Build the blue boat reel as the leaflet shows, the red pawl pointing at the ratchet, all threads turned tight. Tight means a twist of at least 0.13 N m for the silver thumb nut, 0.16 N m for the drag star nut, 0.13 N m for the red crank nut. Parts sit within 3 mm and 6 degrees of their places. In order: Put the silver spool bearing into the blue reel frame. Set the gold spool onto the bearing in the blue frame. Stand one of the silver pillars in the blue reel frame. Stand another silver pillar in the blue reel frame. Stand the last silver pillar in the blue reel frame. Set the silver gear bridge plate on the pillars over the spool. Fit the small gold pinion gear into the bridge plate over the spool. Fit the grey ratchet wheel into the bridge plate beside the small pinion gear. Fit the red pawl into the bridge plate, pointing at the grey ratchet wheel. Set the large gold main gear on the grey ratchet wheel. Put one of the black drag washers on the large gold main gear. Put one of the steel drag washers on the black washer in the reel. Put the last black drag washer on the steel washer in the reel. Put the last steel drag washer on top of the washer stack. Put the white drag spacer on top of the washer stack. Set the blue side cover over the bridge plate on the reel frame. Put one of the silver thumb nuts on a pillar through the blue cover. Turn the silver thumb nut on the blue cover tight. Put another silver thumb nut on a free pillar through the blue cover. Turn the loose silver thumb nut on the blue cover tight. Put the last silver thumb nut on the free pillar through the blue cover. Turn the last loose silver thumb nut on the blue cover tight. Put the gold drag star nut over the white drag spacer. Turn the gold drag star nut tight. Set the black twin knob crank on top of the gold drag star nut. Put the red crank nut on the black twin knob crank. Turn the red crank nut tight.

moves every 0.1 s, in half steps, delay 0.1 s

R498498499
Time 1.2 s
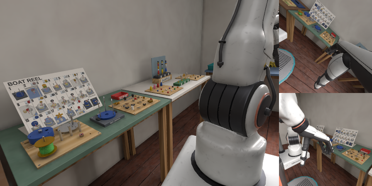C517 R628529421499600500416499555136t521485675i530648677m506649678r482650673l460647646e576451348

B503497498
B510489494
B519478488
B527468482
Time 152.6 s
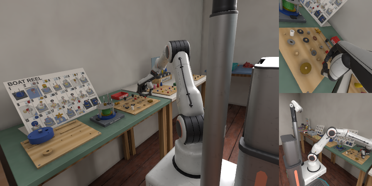C517 R506602540500600500402500521000t525554654i526579657m509562594r486559584l470557577e547512439

R499516498498496501500
hold
hold
hold
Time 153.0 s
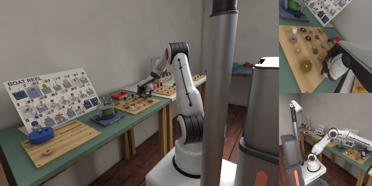C517 R506604541499600500402500520000t525553655i526578657m509562594r486559584l470557577e547513440

hold
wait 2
Rt500502500i500497499
Rt500501500i500499500
Rt500499500i500501500
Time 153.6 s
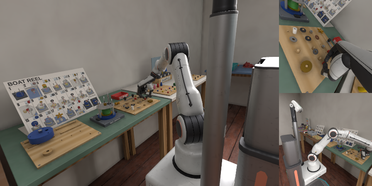C517 R506605540499600499402500520000t524553655i526578657m509562594r486559584l470557577e547513440

Rt500498499i500502500
Rt500497499i500503500
Rt500495500i499506500m500500502r500499502l500499502
Rt500497501m500501505r500498504l501498503
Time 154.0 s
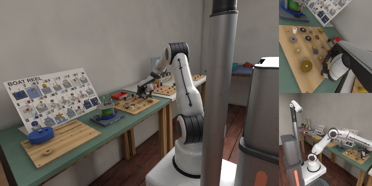C517 R506605540499600499402500520001t524550654i526582657m509562595r486558585l469557577e547513440

Rt500499500m499501505r500497505l500499506
Rm499501505r500498504
Rr500500503l500500503
Ri500499499m500500503r500500502l501500502
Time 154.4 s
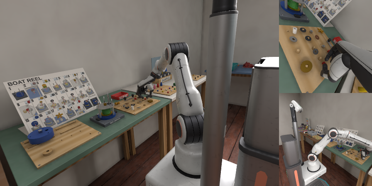C517 R506605540499600499402500520004t524549654i525586657m509563601r486556591l469556583e547513440

Rm500500503r500501502
Rr499501502
Rm500500502r499501502l500500501
Rm500499502
R501494498500502500500
R501482498498506501500
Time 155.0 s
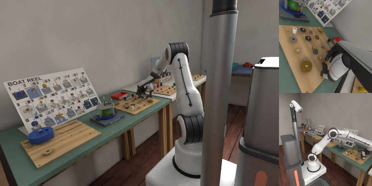C517 R506605540499600499402500520003t524549654i525585657m509562605r486557593l470556585e547513440

R503472497494516502500m500500501
R506472498489532503500
R508478500483546507500
R511484501482558510500
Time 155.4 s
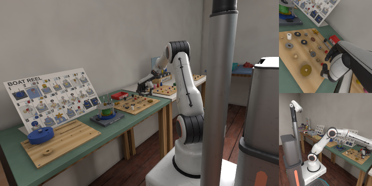C517 R506600540495599491409500542003t524549654i525585657m509561605r486557593l470556585e548511437

R511488501481564512500
R512490498482568516500
R513492496484568517500
R515494493489568518500
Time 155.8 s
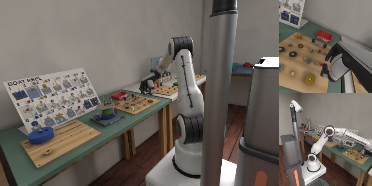C517 R508598540478596483440501580003t524549654i525585657m509561605r486557593l470556585e550506429

R515496493490568522500
R514498492492566523500
R514500490496566522500
R511500488498564521500
